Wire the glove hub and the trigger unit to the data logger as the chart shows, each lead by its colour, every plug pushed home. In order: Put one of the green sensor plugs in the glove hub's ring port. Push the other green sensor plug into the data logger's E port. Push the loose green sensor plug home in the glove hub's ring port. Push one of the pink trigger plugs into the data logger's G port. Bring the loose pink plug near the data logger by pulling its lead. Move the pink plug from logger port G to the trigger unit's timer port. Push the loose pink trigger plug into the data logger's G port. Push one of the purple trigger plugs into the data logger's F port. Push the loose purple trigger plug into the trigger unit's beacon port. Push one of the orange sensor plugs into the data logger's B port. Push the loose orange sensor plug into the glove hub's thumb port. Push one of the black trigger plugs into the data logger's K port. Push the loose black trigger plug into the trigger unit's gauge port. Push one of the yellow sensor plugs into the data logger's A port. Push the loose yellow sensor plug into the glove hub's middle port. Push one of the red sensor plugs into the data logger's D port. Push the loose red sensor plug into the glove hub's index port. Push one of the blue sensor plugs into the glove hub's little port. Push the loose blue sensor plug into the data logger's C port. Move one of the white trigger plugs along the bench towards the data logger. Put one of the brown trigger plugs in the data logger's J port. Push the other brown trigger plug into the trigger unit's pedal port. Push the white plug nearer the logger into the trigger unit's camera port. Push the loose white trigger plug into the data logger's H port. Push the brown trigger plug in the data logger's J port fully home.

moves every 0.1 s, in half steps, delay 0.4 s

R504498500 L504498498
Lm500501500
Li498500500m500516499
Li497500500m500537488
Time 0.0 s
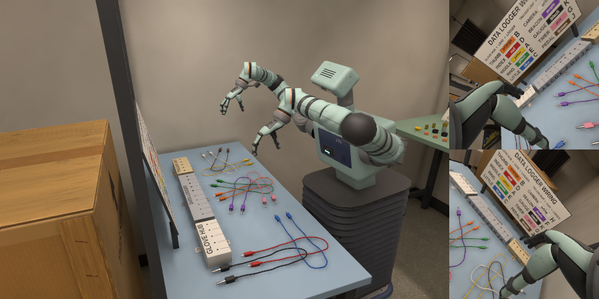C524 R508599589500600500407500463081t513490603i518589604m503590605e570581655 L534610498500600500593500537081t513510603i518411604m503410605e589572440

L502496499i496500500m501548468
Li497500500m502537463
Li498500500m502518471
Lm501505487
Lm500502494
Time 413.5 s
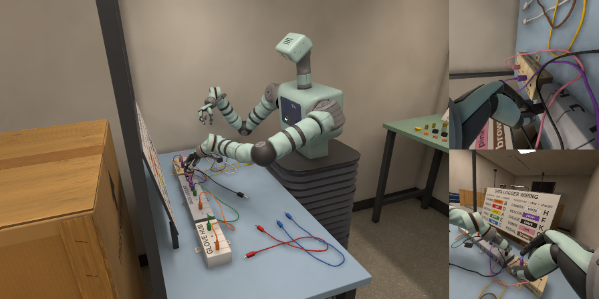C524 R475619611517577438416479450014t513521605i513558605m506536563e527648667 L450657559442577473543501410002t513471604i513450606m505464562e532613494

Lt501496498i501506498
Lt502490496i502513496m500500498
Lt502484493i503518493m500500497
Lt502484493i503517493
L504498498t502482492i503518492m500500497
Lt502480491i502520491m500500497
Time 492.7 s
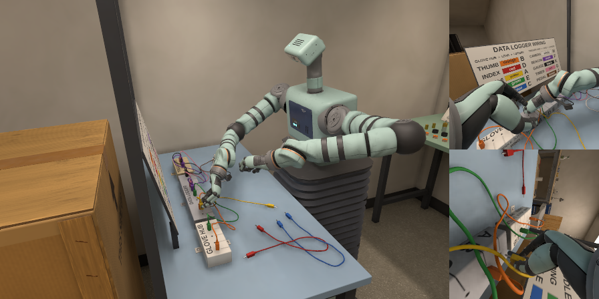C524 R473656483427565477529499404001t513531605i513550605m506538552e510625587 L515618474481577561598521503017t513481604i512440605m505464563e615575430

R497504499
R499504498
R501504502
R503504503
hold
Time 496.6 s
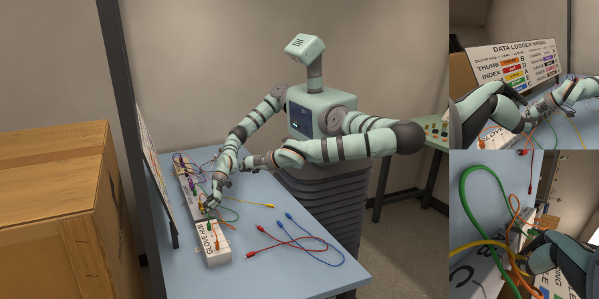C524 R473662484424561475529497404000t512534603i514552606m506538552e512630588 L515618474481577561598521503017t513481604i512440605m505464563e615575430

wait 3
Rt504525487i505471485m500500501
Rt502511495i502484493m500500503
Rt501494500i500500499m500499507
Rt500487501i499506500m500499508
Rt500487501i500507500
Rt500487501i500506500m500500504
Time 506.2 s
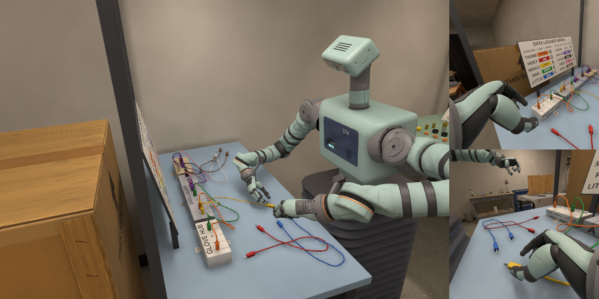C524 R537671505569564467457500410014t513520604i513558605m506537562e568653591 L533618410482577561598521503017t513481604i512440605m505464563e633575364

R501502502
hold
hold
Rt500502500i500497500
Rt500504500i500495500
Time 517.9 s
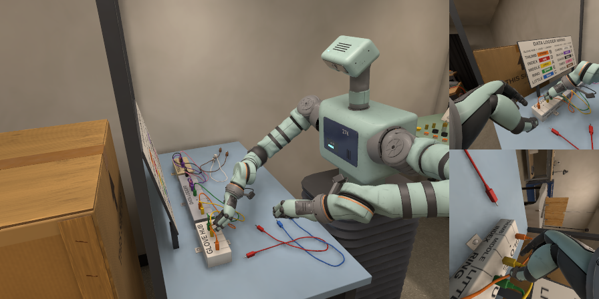C524 R487653451433575497502497400017t512518605i513558606m505537562e531638545 L533618409482577561598521503017t513481604i512440605m505464563e633575364

R508454594487532453500
R505458597482534451500
R504462594478536453500e501496556
R504464589477534453500e507496560
R503466585473534455500e512496566
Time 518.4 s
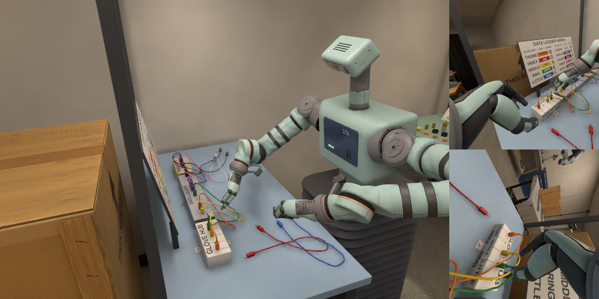C524 R493640467456590502481493402014t512521605i513558606m505537562e530637553 L533618409482577561598521503017t513481604i512440605m505464563e633575364

R505466585467534457500e521500571
R505468586464532461500e532508573
R506466593463530463500e541510574
R509464600462528466500e553514576
R509466600463526472500e559514569
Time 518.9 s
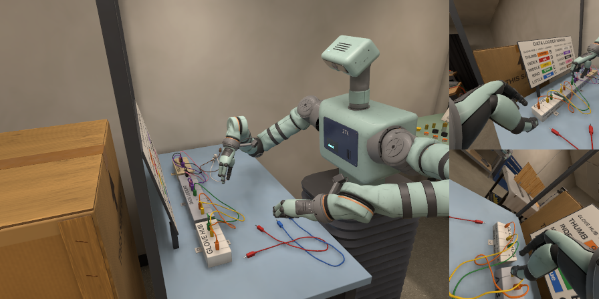C524 R496631491497599486447486416014t512521605i513558606m505537562e533637572 L533618409482577561598521503017t513481604i512440605m505464563e633575364

R508468594465522478500e559514558
R507472575473518483500e549512540
R506480552482512488500
R503488529489506494500
hold
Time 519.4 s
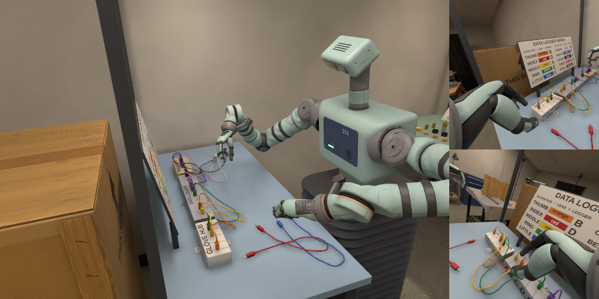C524 R498622516517585450422480440014t512521605i513558606m505537562e548640591 L533618410482577561598521503017t513481604i512440605m505464563e633575364

hold
R503498501
hold
hold
hold
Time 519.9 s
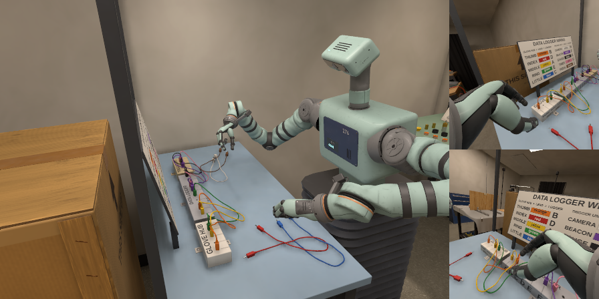C524 R499618525518577439417479449014t512521605i513558606m505537562e553641594 L533618410482577561598521503017t513481604i512440605m505464563e633575364

B500497500
B500487500
B500473501
B500460501
B499451501
B499444501
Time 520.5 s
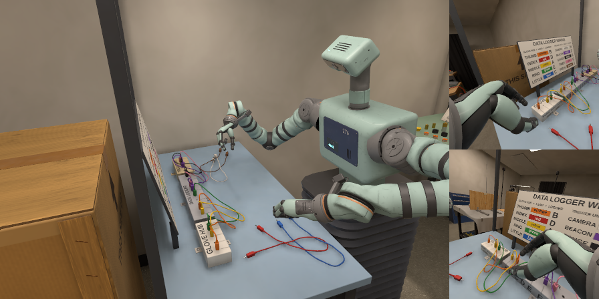C524 R499618525518577439417479449014t512521605i513558606m505537562e552641597 L533619410482577561598521503017t513481604i512440605m505464563e632575366

B500441501
B500442501
B499448500
B499456500
B500467501
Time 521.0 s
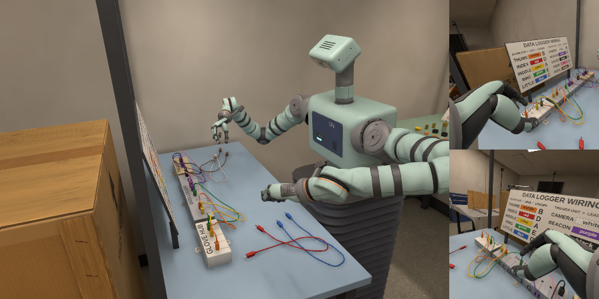C524 R492618551519577439417479449014t512521605i513558606m505537562e544641623 L526618436481577561598521503017t513481604i512440605m505464563e625575393

B500481501
hold
hold
hold
hold
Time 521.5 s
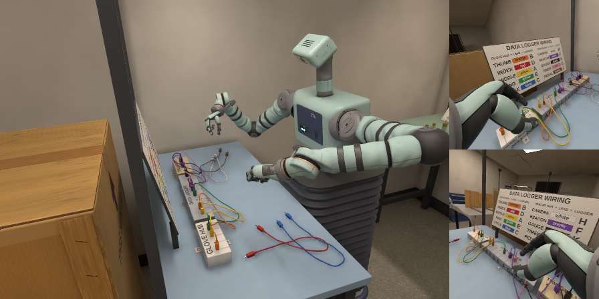C524 R485618574519577439417479448014t512521605i513558606m505537562e538641643 L519618459481578560598521503017t513481604i512440605m505464563e619575413

hold
hold
hold
hold
hold
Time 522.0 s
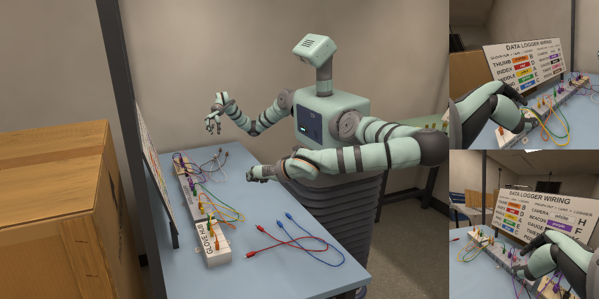C524 R485618573519577439417479448014t512521605i513558606m505537562e538641643 L519618458481577561598521503017t513481604i512440605m505464563e619575413

hold
L505508502502496499500
L510524504503490497500t500492499i501507499m500500499
L517548504506482493500t499499500i500501500
L522564502510476492500t500492499i501507499
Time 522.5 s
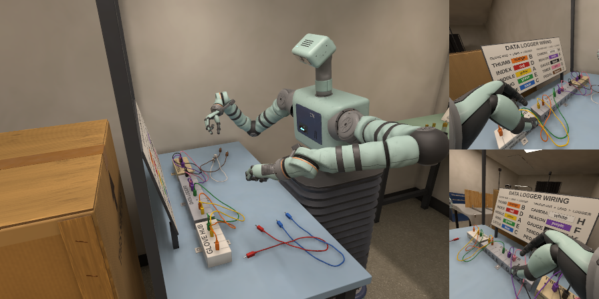C524 R485618573519577439417479448014t512521605i513558606m505537562e538641643 L519618458481577561598521503017t513481604i512440605m505464563e619575413

L520556501508478494500t500502501i500498501
L517542504507484495500t501492498i501508498
L515534505507486495500t500503501i499497501m500500501
L514532503507484497500e516542496
L513532501506484498500i499495501e514544497
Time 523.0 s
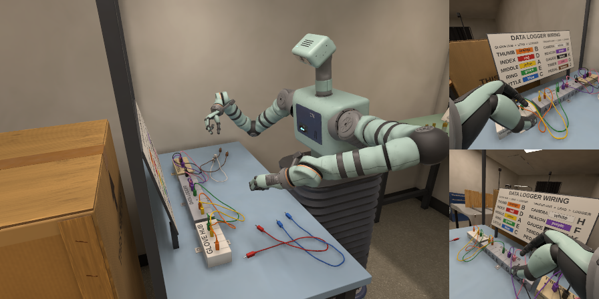C524 R485618574519577439417479448014t512521605i513558606m505537562e538641643 L522630459476575562597515519010t513477604i513445605m505464562e620575413

L513538501507482497500e521562498
L522558502511474495500e538600504
L530580500515466494500e552628515
L530576499516468496500e550618527
L522562502512476497500
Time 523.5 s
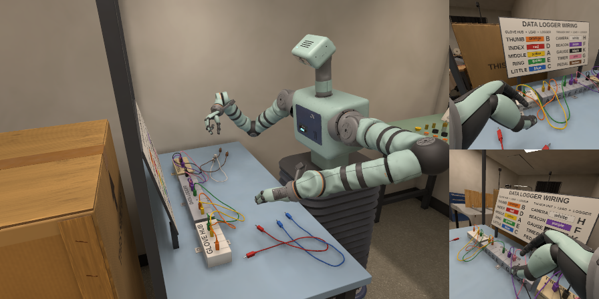C524 R485618574519577439417479448014t512521605i513558606m505537562e538641644 L525641459470571563594510534013t513478604i513442605m505464563e624587413

L516542502506484498500
L510524503502490499500
L505510502
hold
hold
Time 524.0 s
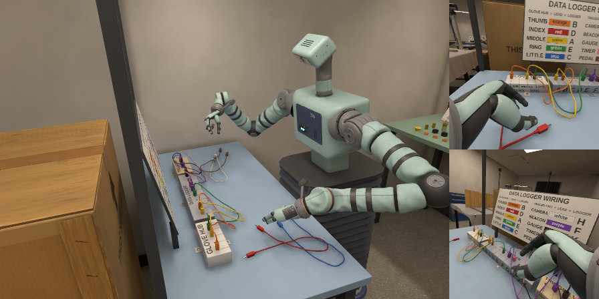C524 R485618573519577439417479448014t512521605i513558606m505537562e538641643 L531659459456565562582501557013t513479605i513442605m505464563e636614419

hold
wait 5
L502498504
hold
hold
hold
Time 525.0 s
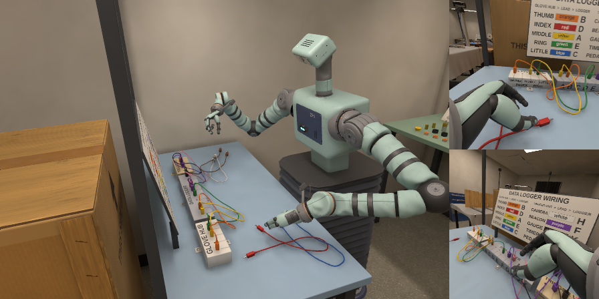C524 R485618574519577439417479448014t512521605i513558606m505537562e538641643 L532662459454565561580500560013t513479605i513442605m505464563e638616420

L496504506
L491512515
L485520526499498498500
L480530534
L479532533499498498500
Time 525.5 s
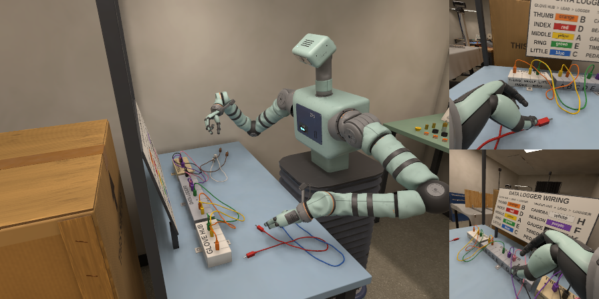C524 R485618574519577439417479448014t512521605i513558606m505537562e538641643 L532663460454565561580500560013t513479605i513442605m505464563e637618420

L485530528497498499500
L493526516
L499520507
L501514502
L502508499
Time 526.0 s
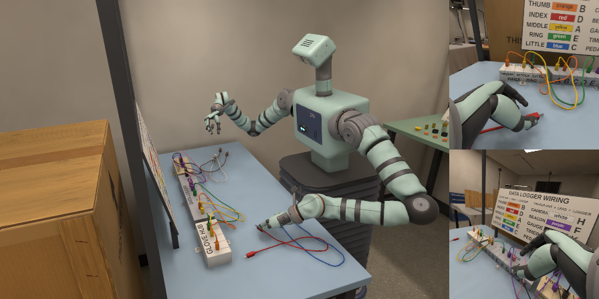C524 R485618574519577439417479448014t512521605i513558606m505537562e538641643 L526671468454566560579500561013t513479605i513442605m505464563e632632426

L502502499
hold
hold
Lt500494500i500504500
hold
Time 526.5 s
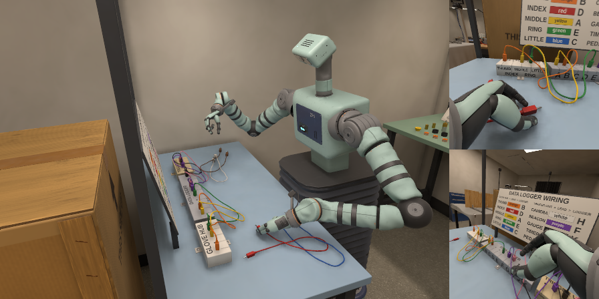C524 R485618574519577439417479448014t512521605i513558606m505537562e538641643 L526675469454566560579500561013t513479605i513442605m505464563e632635428

Li500505500
Lt499495500i500505500
Lt499495500i500505500
Lt499495500i500505500
Lt500495500i501505500
Lt500493498i501507498m500500499
Lt501486494i503514494m500500497
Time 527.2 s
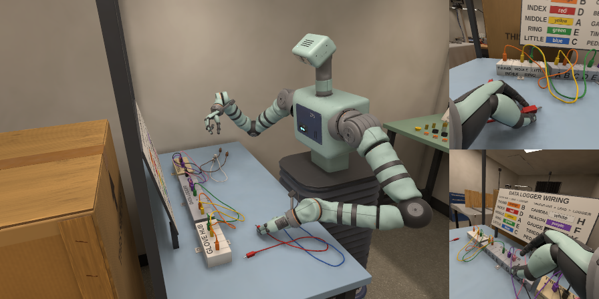C524 R485618574519577439417479448014t512521605i513558606m505537562e538641643 L526675469454566560579500561004t513472605i513448605m505464563e632635428

Lt501488495i502511495
Lt500491496i501508497m500500497
Lm500500497
hold
Lm500500497
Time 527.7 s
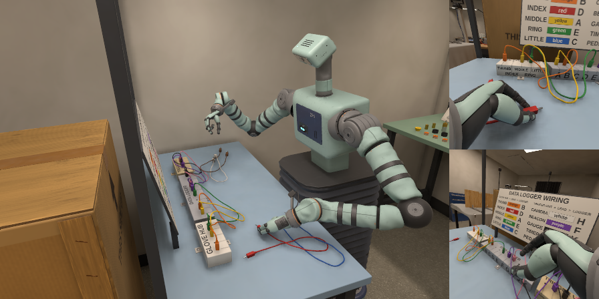C524 R485618574519577439417479448014t512521605i513558606m505537562e538641643 L526675469454566560579500561000t513470605i514451605m505464561e632635428

hold
hold
L503490501t501492498m500500498
L503478501
L501464502
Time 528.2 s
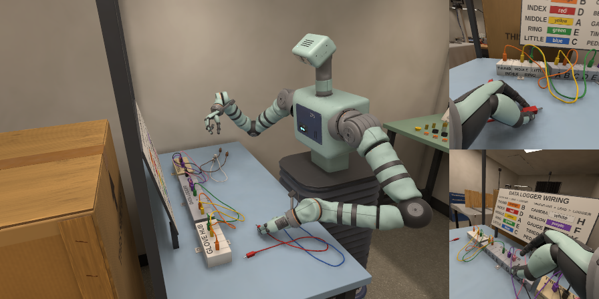C524 R485618574519577439417479448014t512521605i513558606m505537562e538641643 L526675469454566560579500561000t513470604i513450605m505464557e632635428

L500452500500502500500m500499498e488468477
L501442497497510497500e476438458
L501434497491520493500t502490497i502509497
L498428496484534487500t502488496i502511496
L497422493476546484500t502486495i502513495m500500499
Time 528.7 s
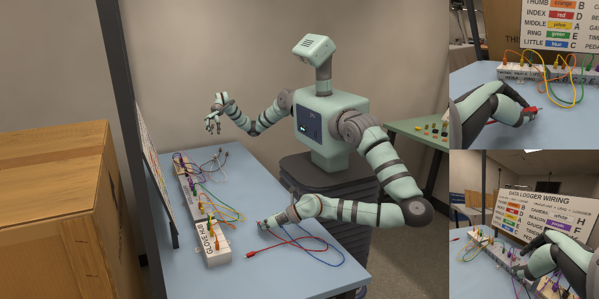C524 R485618574519577439417479448014t512521605i513558606m505537562e538641643 L526668469455566560580500561001t513470604i513450605m505463555e631631425

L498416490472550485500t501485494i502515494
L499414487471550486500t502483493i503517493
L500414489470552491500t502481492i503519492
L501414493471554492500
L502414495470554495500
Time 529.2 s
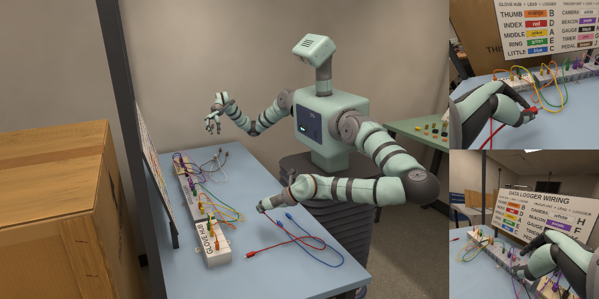C524 R485618573519577439417479448014t512521605i513558606m505537562e538641643 L526649467483581557595498531000t513469604i513450605m505462553e617595411

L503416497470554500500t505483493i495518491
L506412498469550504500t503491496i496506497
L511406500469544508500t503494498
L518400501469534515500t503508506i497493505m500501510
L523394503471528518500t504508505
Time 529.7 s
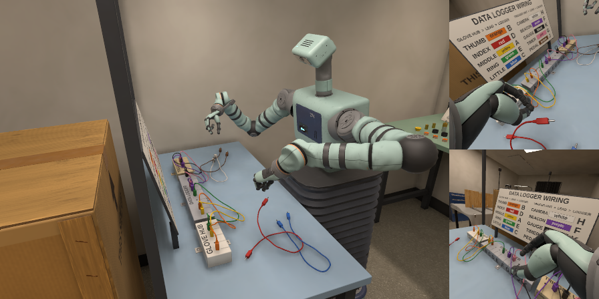C524 R485618573519577439417479448014t512521605i513558606m505537562e538641643 L527627464510594531598495483000t512457599i519463601m505462552e611579412

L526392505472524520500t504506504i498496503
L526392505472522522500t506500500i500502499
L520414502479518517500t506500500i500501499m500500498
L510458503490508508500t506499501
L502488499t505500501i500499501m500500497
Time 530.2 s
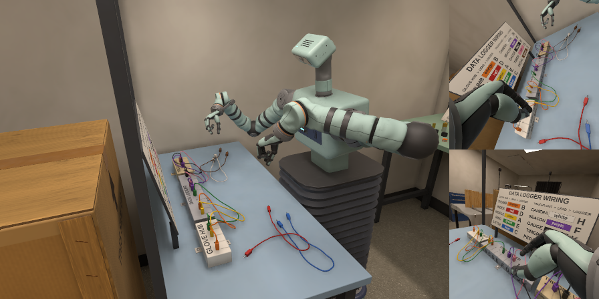C524 R485618574519577439417479448014t512521605i513558606m505537562e538641643 L531600463501600500589499454000t507461603i515459605m505464562e613569414

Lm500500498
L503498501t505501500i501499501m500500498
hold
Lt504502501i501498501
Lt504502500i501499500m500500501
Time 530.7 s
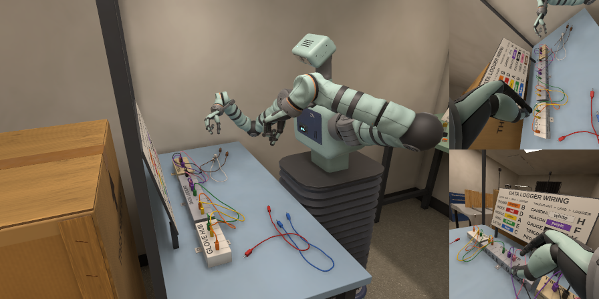C524 R485618573519577439417479448014t512521605i513558606m505537562e538641643 L533589463492599491585502448000t507460603i515460605m505463559e614567415

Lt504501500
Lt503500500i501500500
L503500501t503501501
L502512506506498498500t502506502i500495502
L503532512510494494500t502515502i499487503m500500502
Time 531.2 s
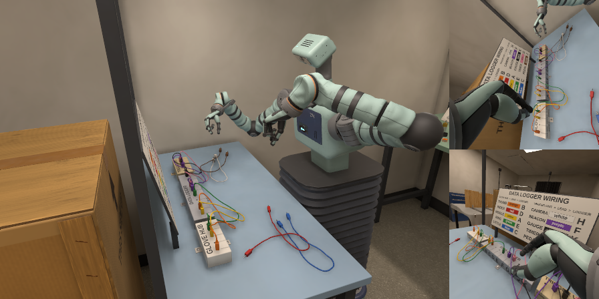C524 R485618574519577439417479448014t512521605i513558606m505537562e538641643 L534589463492599491585502448000t508461602i517461604m505464559e614567415

L503560518519488488500t502520501i499481502m500500503
L504584524528484484500t502516501i498484501
L506602530536480483500i499490499
L507614534543476482500t501504501i498495499
L507618534547472483500t501501500i498499499
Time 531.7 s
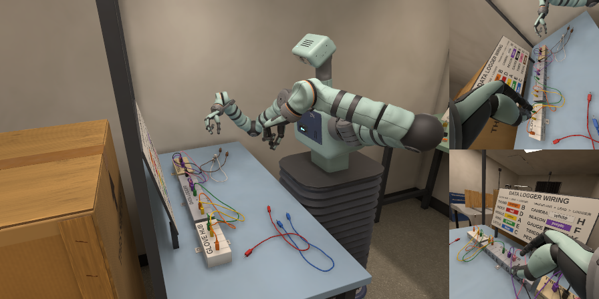C524 R485618574519577439417479448014t512521605i513558606m505537562e538641643 L534597466498600499588501452002t510471604i516451607m505464561e615568415

L507616534550472484500t501500500
L507612532551474488500t501499500
L508608529546476492500t502499500i499501499
L508600529539478495500
L507592527533482495500
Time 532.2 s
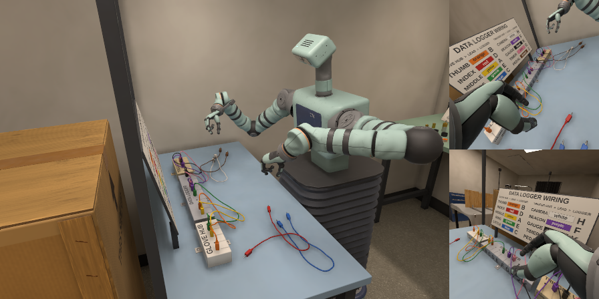C524 R485618574519577439417479448014t512521605i513558606m505537562e538641643 L535628476510591540597500474015t511480604i514441606m505464562e614578412

L508580525527486498500
L507566521519488499500
L505544513513492499500
L503526507508494499500
hold
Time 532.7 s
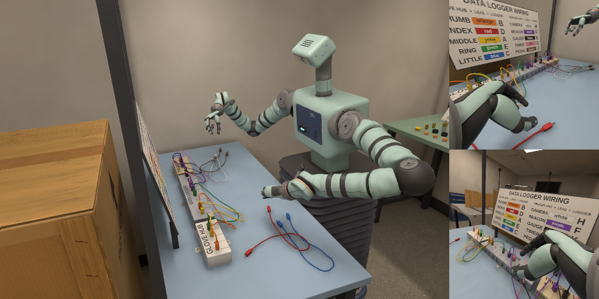C524 R485618573519577439417479448014t512521605i513558606m505537562e538641643 L537655485505569572600500493014t513479604i513442605m505464562e614599412

L503500501
L502498499
hold
hold
hold
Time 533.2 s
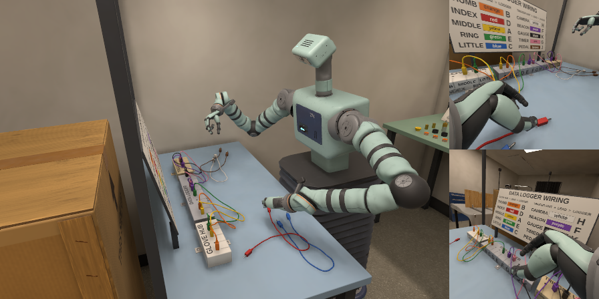C524 R485618574519577439417479448014t512521605i513558606m505537562e538641643 L537662487502564577600500497014t513479604i513442605m505464562e614606413

hold
L501502508501500502500
L501510517
L503522529500502500500
L504532537
L502532536500502500500
L501530530500502500500
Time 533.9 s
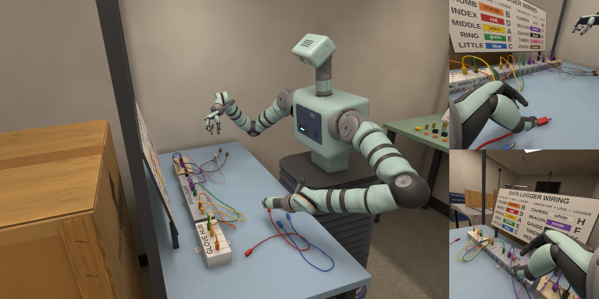C524 R485618574519577439417479448014t512521605i513558606m505537562e538641643 L537663488502564577600500497014t513479604i513442605m505464562e614609413

L503528518500502500500
L503522507
L503514501
L502508499
hold
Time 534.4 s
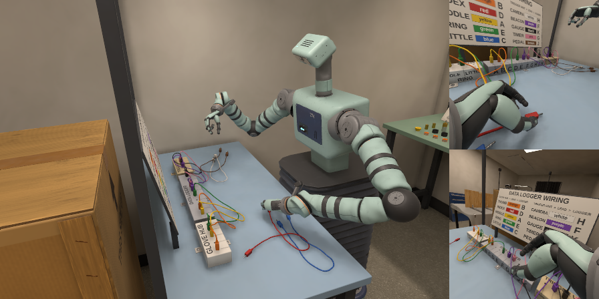C524 R485618574519577439417479448014t512521605i513558606m505537562e538641643 L537672497504564577600500495014t513479604i513442605m505464562e613622418

hold
hold
Lt500497500i500504500
hold
hold
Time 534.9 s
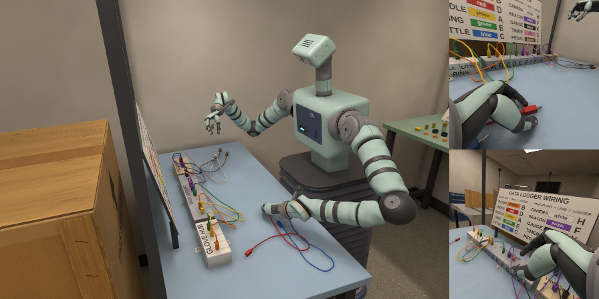C524 R485618574519577439417479448014t512521605i513558606m505537562e538641643 L537675497504564577600500495014t513479604i513442605m505464562e612623418

Lt500497500i500504500
Li500504500
Lt499497500i500504500
Lt499497500i500504500
Li500504500
Lt500497500i500505500
Lt500500501i500501500
